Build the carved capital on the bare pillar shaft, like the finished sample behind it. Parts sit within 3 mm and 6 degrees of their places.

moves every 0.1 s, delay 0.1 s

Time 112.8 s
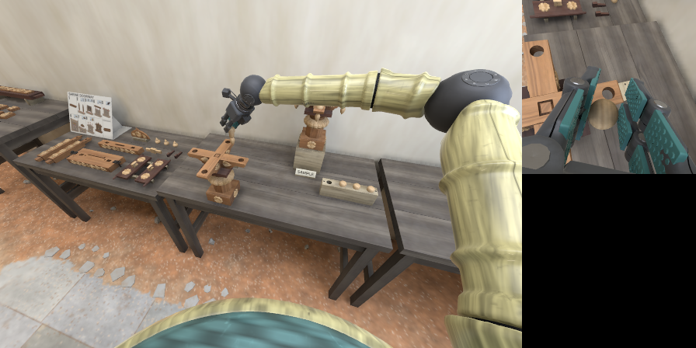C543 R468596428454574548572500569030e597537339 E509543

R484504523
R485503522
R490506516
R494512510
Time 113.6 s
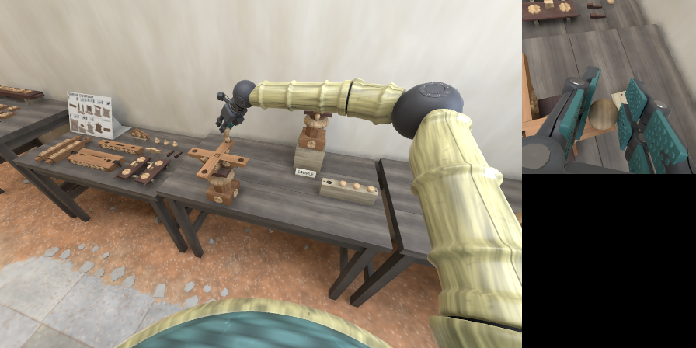C543 R460604440454574548572500569030e585544345 E509543

R500522500
R500519500
R500513499
R500509499
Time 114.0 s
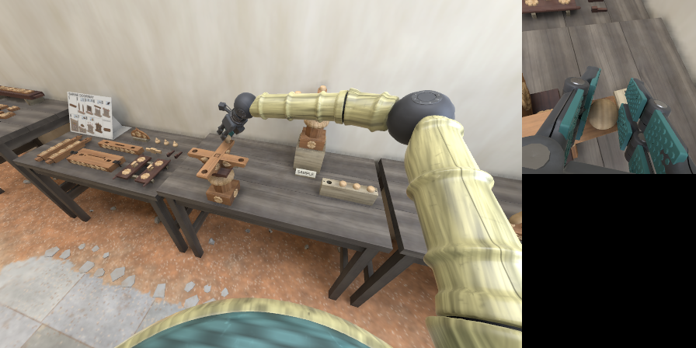C543 R460614440454574548572500569030e585549346 E509543

hold
R499501500500500500515
hold
hold
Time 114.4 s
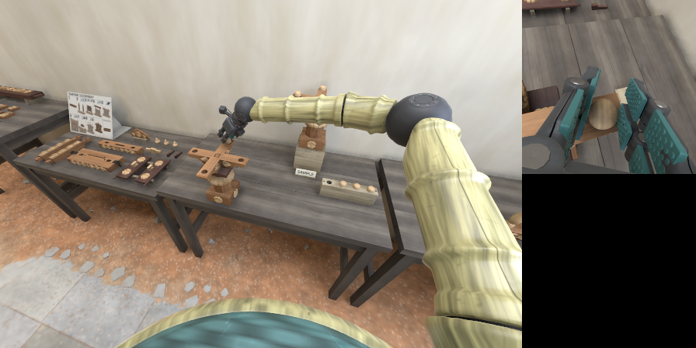C543 R460616440454574549572500569037e585550346 E509543

hold
hold
hold
R502493498
R505486496
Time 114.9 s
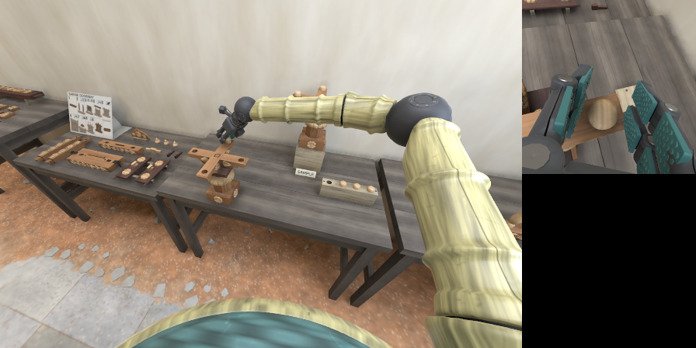C543 R461615439454574548572500569046e586549346 E509543

R511480493
R519480490e522492492
R534488488
R547499488500500500504
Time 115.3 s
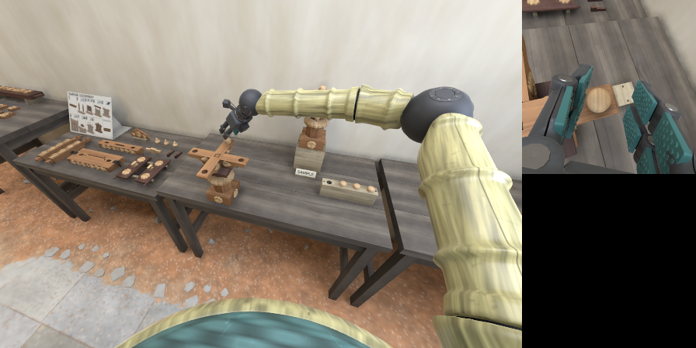C543 R467608436454574549572500569045e591546343 E509543

R553506488500500501500
R554509487
R553512488500500500500
R553512488
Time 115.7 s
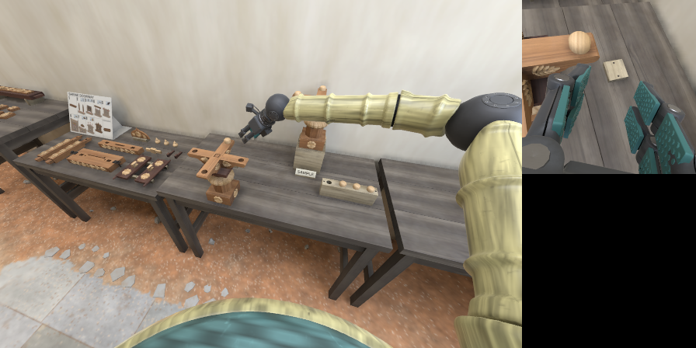C543 R490611430453573549573500569049e611546335 E509543

R553514488
R553514489
R552515489
R552515489500500500500e539515472
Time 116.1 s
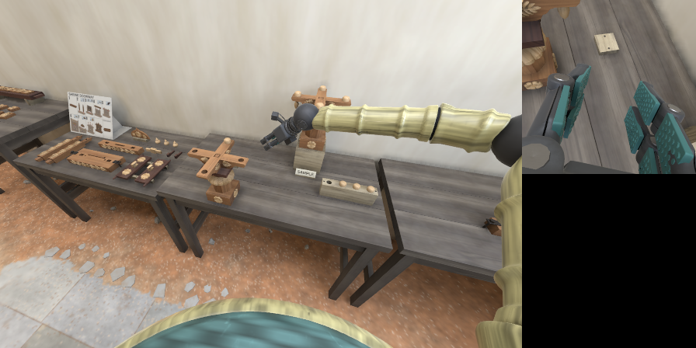C543 R516617425453573549573500569049e634550321 E509543

R552515489
R552515489
R551516489500500500500
R550517489
